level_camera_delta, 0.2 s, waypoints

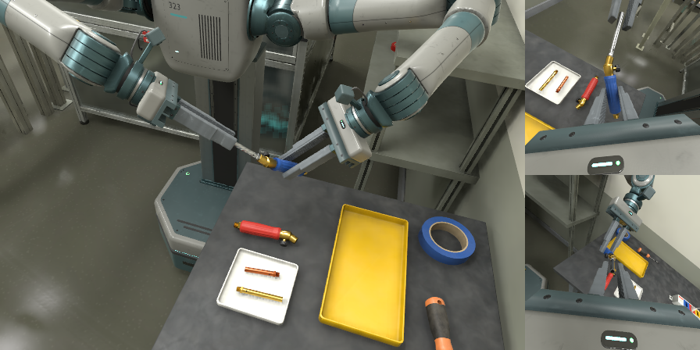R -41 452 549, 83 56 -3, 16 -29 -94, 22. L 82 537 568, -69 73 3, -26 -29 92, 26. Camera 680, 4 70 71, 100 -5 0

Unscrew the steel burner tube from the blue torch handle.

R499500500559541498500 L500499500500500500490
